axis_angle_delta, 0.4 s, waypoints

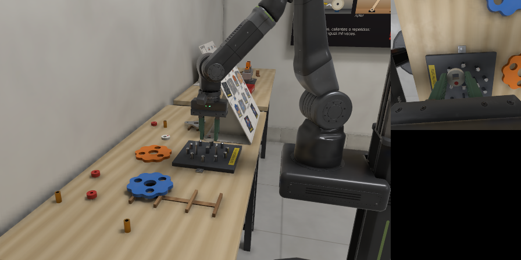R 403 79 111, 0 1 -100, 100 5 0, 35. Base. Camera 184 1013 494, 26 -90 -35, -96 -27 0

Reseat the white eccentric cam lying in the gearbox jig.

position: 1.9 -7.1 -2.4; rotation: -0.26 -0.03 -0.96 2.1; gripper: 2.3
base: 0.0 0.0 0.0
